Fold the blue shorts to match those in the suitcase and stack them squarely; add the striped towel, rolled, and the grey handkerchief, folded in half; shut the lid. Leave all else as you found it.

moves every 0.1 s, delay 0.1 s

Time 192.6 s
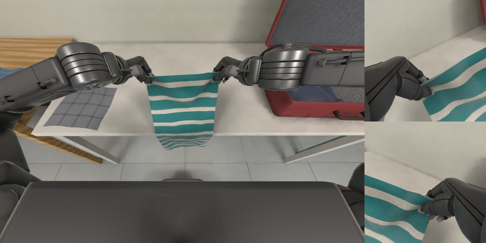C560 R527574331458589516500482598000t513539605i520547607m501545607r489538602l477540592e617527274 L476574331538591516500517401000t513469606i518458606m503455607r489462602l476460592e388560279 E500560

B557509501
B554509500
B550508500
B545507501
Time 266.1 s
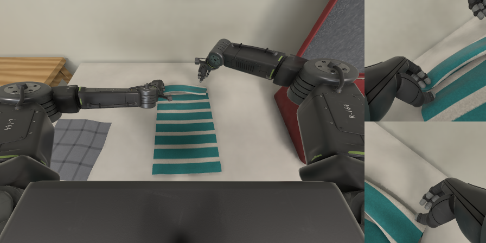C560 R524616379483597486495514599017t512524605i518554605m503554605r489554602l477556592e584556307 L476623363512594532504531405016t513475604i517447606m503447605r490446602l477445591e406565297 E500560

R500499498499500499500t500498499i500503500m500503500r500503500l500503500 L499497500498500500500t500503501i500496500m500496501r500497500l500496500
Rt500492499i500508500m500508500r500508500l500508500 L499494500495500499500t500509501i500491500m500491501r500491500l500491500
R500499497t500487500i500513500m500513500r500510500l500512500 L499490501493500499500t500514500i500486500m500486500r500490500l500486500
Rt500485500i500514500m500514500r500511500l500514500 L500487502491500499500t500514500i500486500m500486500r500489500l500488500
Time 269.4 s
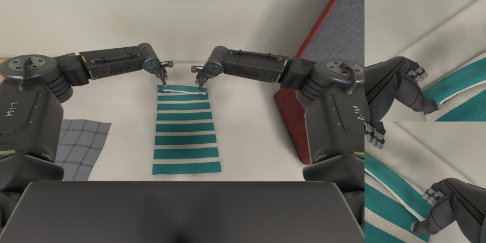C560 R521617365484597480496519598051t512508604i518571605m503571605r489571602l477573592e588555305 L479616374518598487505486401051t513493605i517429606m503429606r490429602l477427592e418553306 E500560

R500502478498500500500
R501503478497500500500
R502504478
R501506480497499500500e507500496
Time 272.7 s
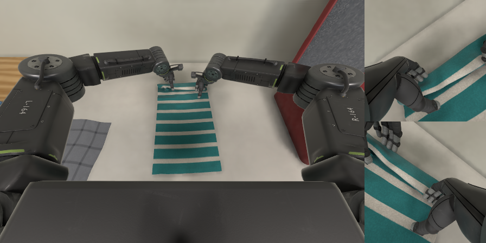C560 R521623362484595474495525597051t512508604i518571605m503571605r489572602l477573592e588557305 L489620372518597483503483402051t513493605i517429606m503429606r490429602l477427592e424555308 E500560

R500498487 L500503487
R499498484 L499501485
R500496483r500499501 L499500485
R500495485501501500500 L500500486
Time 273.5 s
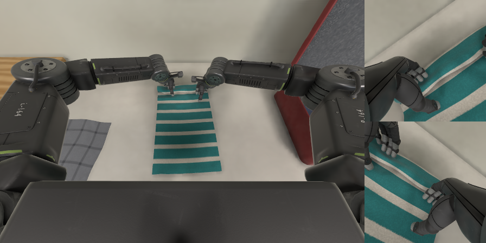C560 R521621354484596476496523597051t512508604i518571605m503572605r489571602l477573592e593556302 L489622364518597484503483402051t513493605i517429606m503429606r490429602l477427592e420556307 E500560

R499491492502500500500 L500499493
R500492494 L499499495
hold
R500496498
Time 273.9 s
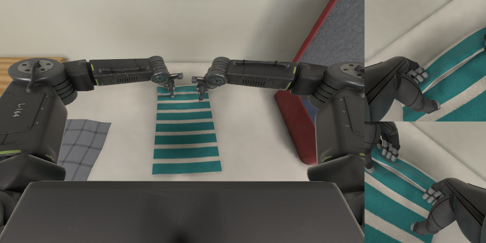C560 R521618352484596479496521598051t512508604i518571605m503572605r489571602l477573592e594554302 L489622362518597484503483402051t513493605i517429606m503429606r490429602l477427592e419556306 E500560

L500500498
hold
hold
L500499499
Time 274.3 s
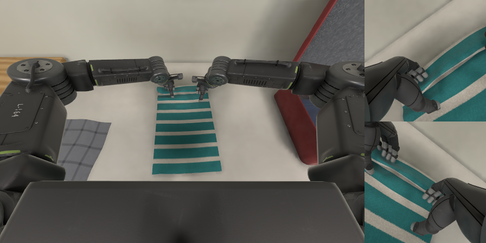C560 R521617352484596479496521598051t512508604i518571605m503572605r489571602l477573592e595554302 L489622361518597484503483402051t513493605i517429606m503429606r490429602l477427592e419556306 E500560

L500498499
R500497502 L499492499e501494501
R500495506501500500500 L498487499e500490501
R500495511505498500500 L496486499504501501500e496492499
R499496514509496501500 L496489499509503501500e492494497
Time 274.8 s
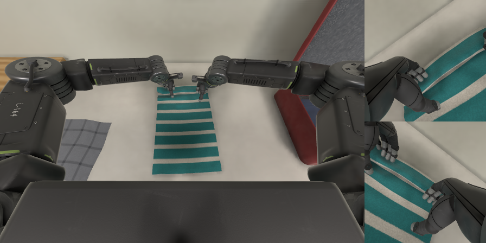C560 R521617352484596479496521598051t512508604i518571605m503572605r489571602l477573592e594553302 L488620361518597483503483402051t513493605i517429606m503429606r490429602l477427592e418555306 E500560

R499497516514495501500 L496493500513505501500e489499495
R499498516517494501500 L496496501516506500500
R498499516519493501500 L496497502517506500500
R498500516519493501500 L496498503518507500500
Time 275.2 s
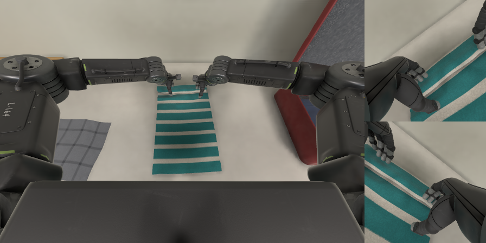C560 R521616358484598490491508599051t512508604i518571605m503572605r489571603l477573592e595554301 L487617362517598494499494400051t513493605i517429606m503429606r490429602l477427592e415553305 E500560

R497500516520493501500 L497499505518507501500
R497501517520493501500 L497499507518507501500
R497501517520493501500 L497499509518507501500
R497502517519493501500 L498500510518507500500
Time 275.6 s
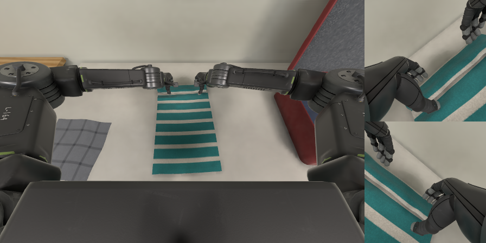C560 R520616364483598510483487598051t512508604i518571605m503572605r489571603l477573592e596558300 L486617365516598513492514401051t513493605i517429606m503429606r490429602l477427592e412556303 E500560

R497502515518494501500 L498500511517506500500
R496502513516494501500 L498501511516506500500e497512496
R497503510513496501500 L499500510513505500500
R497502507510497501500 L499500507510503500500
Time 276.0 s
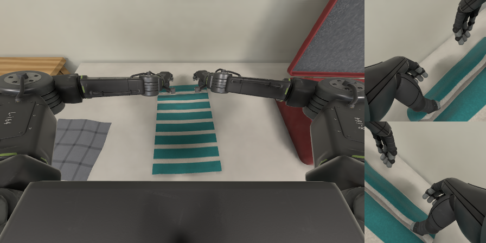C560 R519617370480594528476468592051t512508604i518571605m503572605r489571603l477573592e596563299 L485617369517594530485532407051t513493605i517429606m503429606r490429602l477427592e410560301 E500560

R498501504507498501500 L500500504506502500500
hold
hold
hold
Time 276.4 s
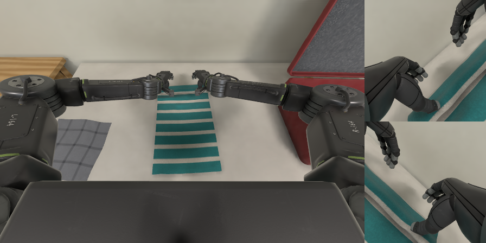C560 R518618373479591535474460588051t512508604i518571605m503572605r489571603l477573592e596567298 L485617371518591537482540410051t513493605i517429606m503429606r490429602l477427592e409562300 E500560

hold
hold
Lt513493500i501492499m500497500r500499500
Lt535475495i502476494m500487501r499490500l499497499
Lt544456482i504465486m501466497r498478498l496489496
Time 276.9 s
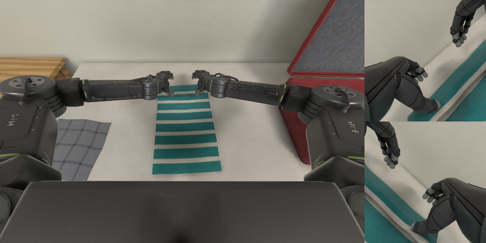C560 R518618373478591536474459588051t512508604i518571605m503572605r489571603l477573592e596567298 L485617371518591537482540410051t516491605i517427605m503428606r490429602l477427592e409562300 E500560

Lt530443467i504467483m501454486r497465490l493481491
Lt498442462i503476483m501464484r497462481l492478485
Lt486461473i501489491r498475484l494482484
Lt487483488i501493494m500491492r499489490
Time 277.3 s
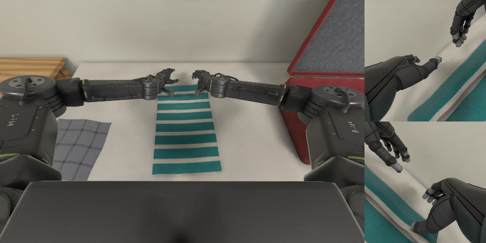C560 R518618373478591536474459588051t512508604i518571605m503572605r489571603l477573592e596567298 L485617371518591537482540410034t561431574i522386588m504381595r487391593l470408583e409562300 E500560

Lt493496498m500494494r499496495
Ri500501500 Lt497499500i500498498
Rt514507501i500509499m500503501r500501500 Lt499500501
Rt535524495i502524495m500514501r500510500l499503499
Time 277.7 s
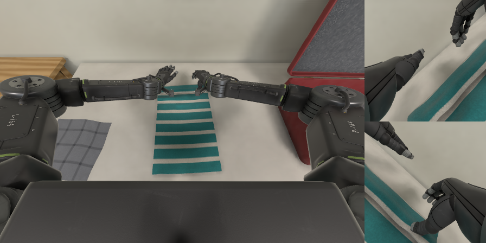C560 R518618373478591536474459588052t512508604i518571605m503572605r489571603l477573592e596567298 L485617371518591537482540410025t547413562i523379582m504371586r485379582l467398572e409562300 E500560

Rt545544482i503535487m500533497r499522498l496511496 Li500500499
Rt530557467i504537479m501544486r497535490l493518490
Rt496559462i503520487m501535484r496538481l492522485 Lt500499499i500499498
Rt486538474i501508493r498522487l494519484 Li500501500
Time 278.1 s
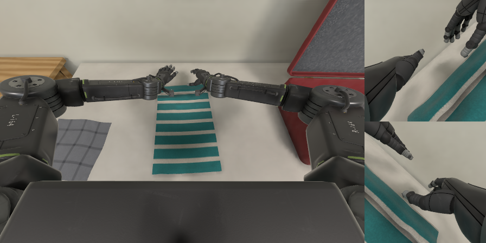C560 R518618373478591536474459588045t561549588i521608593m503605602r488595600l473584588e596567298 L485617371518591537482540410024t547413563i522382584m504371586r485378582l467397571e409562300 E500560

Rt488517489i501505494m500509492r499509492
Rt494505496m500506494r499504495 Li500497496
R501500500t497501500m500505495r499504495
R502504501501501499500 L499504501501499501500
